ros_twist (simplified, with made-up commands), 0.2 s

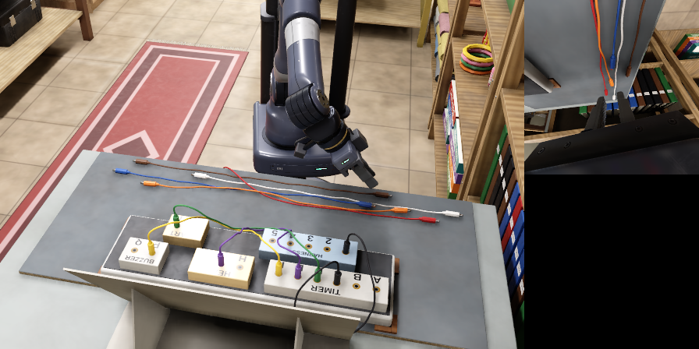R 531 139 230, 4 63 -77, -100 -1 -6, 23. Base. Camera 1468 -109 1022, -77 2 -64, 2 100 1

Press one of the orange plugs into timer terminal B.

twist: {linear: {x: 0.004, y: 0.069, z: -0.149}, angular: {x: 0.30, y: 0.23, z: -0.26}}
gripper: {position: 0.023}
cmd_vel: {linear: {x: 0.000, y: 0.000}, angular: {z: 0.00}}
